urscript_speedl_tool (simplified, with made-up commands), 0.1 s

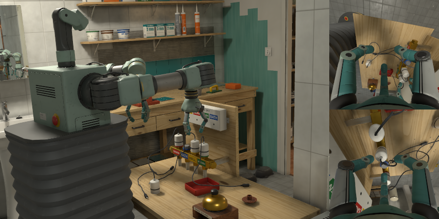R 103 452 1672, 0 100 0, -99 0 10, 54, tips 0 -35 147, 30 17 147, -30 18 147. L -137 402 1750, 0 100 0, 31 0 95, 54, tips 0 35 146, 30 -17 147, -31 -18 146. Base. Camera 662, -1 20 98, 100 6 0

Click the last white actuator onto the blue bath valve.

right: speedl(in_tool([0.157, 0.201, 0.012, 0.02, -0.03, -1.29]), a=5)
right: rq_move(158)
right: set_thumb([0.000, 0.000, 0.000])
right: set_index([0.000, 0.000, 0.000])
right: set_middle([0.000, 0.000, 0.000])
left: speedl(in_tool([0.003, -0.002, -0.001, 0.00, 0.00, 0.00]), a=5)
left: rq_move(158)
left: set_thumb([0.000, 0.000, 0.000])
left: set_index([0.000, 0.000, 0.000])
left: set_middle([0.000, 0.000, 0.000])
set_base([0.000, 0.000, 0.00])
